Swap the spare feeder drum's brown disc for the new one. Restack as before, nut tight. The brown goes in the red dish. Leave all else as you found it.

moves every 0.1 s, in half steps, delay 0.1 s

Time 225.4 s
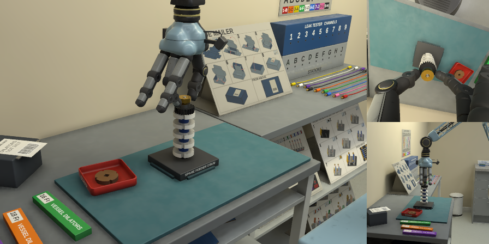C522 R504579478500600500448500415035t500469676i530623658m500528678r470622659e583447420

R500500500500410500500
R500500500500410500500
R500500502500424500500
R500500502500458500500
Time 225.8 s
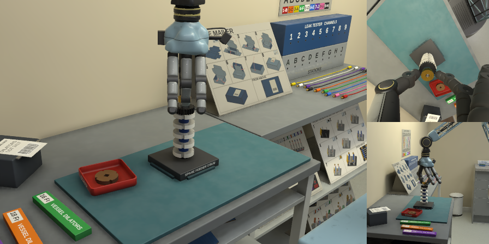C522 R504579478500600500519500402035t500469676i530623658m500528678r470622659e587448425

R500500500
hold
hold
R500500500t500502500m500498500r500503497
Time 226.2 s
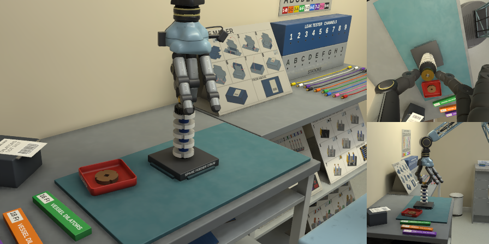C522 R504579478500600500530500404035t500469676i530623658m500528678r470622659e587449425

R500502500t500506500m500494500
Rt500509500m500491500
R500500500t500503499i500501499m500496499r500503498
Rt500513495i500498501m500479492r500500499
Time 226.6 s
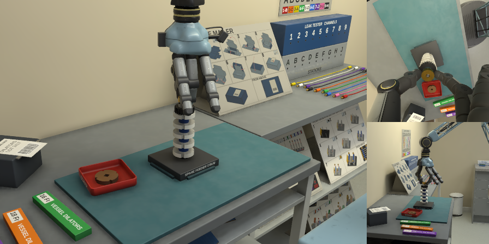C522 R504579478500600500529500404028t500473676i530623658m500525678r470622659e587449425

Rt500524489i500495504m500462481r500496503
Rt500531485i500492506m500455474r500492506
R500498500500506500500t500530486i500494505m500456475r500492506
R500498500500536500500t500531486i500496503m500455475r500492506
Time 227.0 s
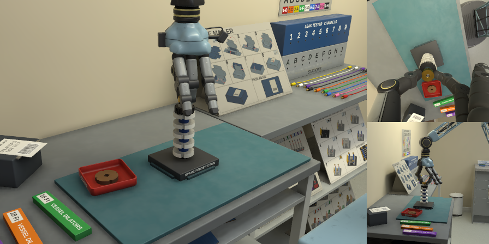C522 R504579478501600500528500404024t500475675i530611668m500522677r470616664e587449426

R500498500500570500500i500498501r500492505
R500498500502588500500r500492505
R500498500502590500500i500499500r500492505
R500498500500590500500r500492505
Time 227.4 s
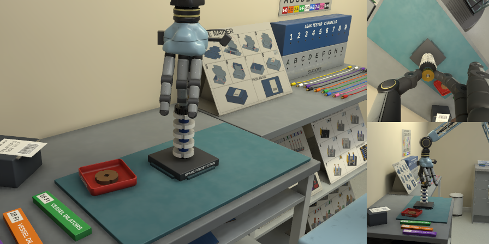C522 R504579478500600500471500404024t500475675i530604673m500522677r470607670e583448422

R500498500500592500500r500492505
R500498500500592500500r500491504
R500498500500590500500
R500498500500590500500
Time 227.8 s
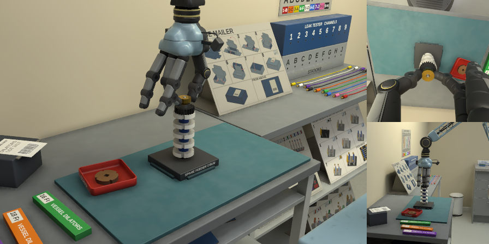C522 R504579478500600500423500436024t500475675i530602674m500522677r470597675e581447419

R500498498500590500500
R500498498500592500500
R500500500500592500500
R500500500500590498500
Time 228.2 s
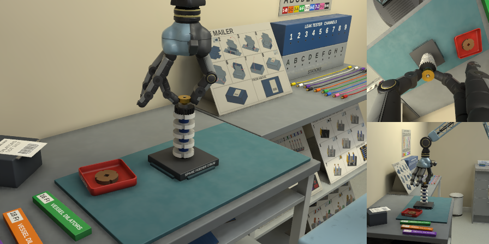C522 R504579478500600500400500507024t500475675i530602674m500522677r470595675e577446415

R500498500500590498500
R500500500500590500500
R500500498500590500500
R500500500500590500500
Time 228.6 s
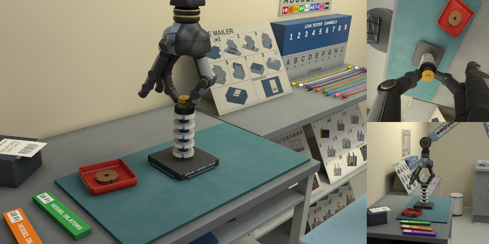C522 R504579478500600500425500566024t500476675i530602674m500523677r470595675e574446412

R500500500500592500500
R500500498500592500500e493500493
R500500498498590500500
R500500500498588500500
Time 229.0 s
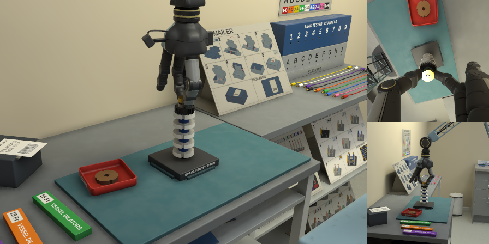C522 R504579478500600500475500597024t500476675i530602674m500523677r470595675e573446410

R500500498500586500500
R500500498500586498500
R500500498500588500500
R500500498498590500500
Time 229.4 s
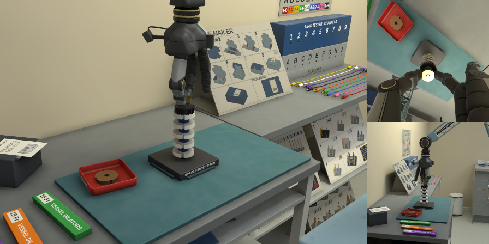C522 R504579478500600500545500589024t500476675i530602674m500523677r470595675e570446408

R500500498500590500500
R500500498500588500500
R500500498500586500500
R500500498498576500500
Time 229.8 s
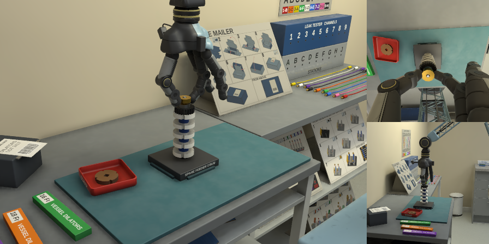C522 R504579478500600501586500551024t500476675i530602674m500523677r470595675e568446406

R500500498498558500500
R500500500500538500500
R500500500500518500500
R500500500500506500500
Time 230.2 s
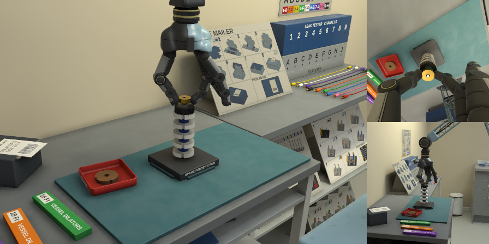C522 R504579478500600500599499516024t500476675i530602674m500523677r470595675e566446404

hold
hold
R500500500500520502500
R500500500500536502500
R500500498500530500500
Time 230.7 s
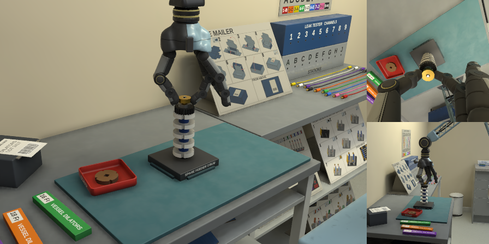C522 R504579478500600500600500507024t500476675i530602674m500523677r470595675e566446404

hold
R500500500
hold
R500500500500504500500
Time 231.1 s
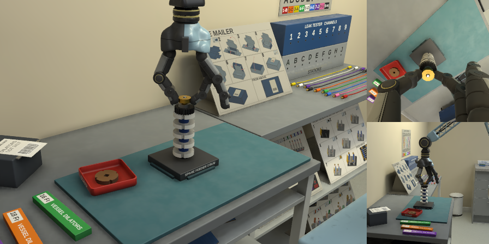C522 R504579478500600500600500498024t500476675i530602674m500523677r470595675e565446404

R500500500500520500500
R500500500500536500500
R500500500500530502500
hold
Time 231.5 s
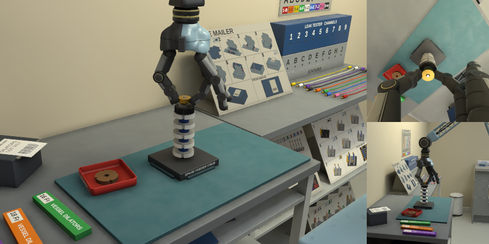C522 R504579478501600500599499483024t500476675i530602674m500523677r470595675e565446403

hold
R500500500500520500500
R500500500500538500500
R500500500500530500500
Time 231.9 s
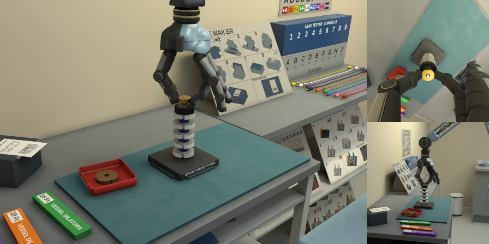C522 R504579478500600500596500473024t500476675i530602674m500523677r470595675e564446403

hold
R500500500500504500500
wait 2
Rt500523491i500505497m500464483r500499501
R500498500t500508498i500502499m500487496r500500501
Rt500499500i500501500m500500501r500500499
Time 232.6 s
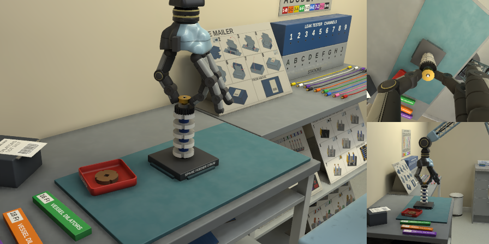C522 R504579478500600500594500465024t500475675i530602674m500523677r470595676e564446402

R500498500m500501500r500500499
Rt500500499
R502494500t500500499i500498501m500500499r500501500
R502478500t500497500i500503499m500502500r500506498
